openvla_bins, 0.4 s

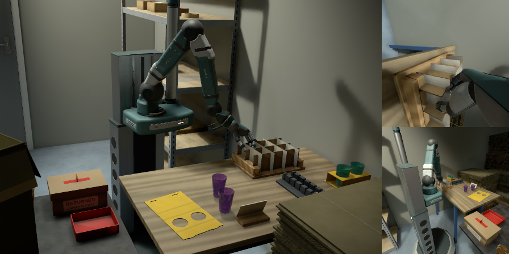R 256 98 1746, 30 87 -39, 86 -7 50, 16, tips 15 32 124, 20 65 126, 4 61 125. Base. Camera 760, 4 -94 -34

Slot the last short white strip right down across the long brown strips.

129 110 122 128 128 128 58 128 126 128 129 128 127 129 130 128 128 128 128
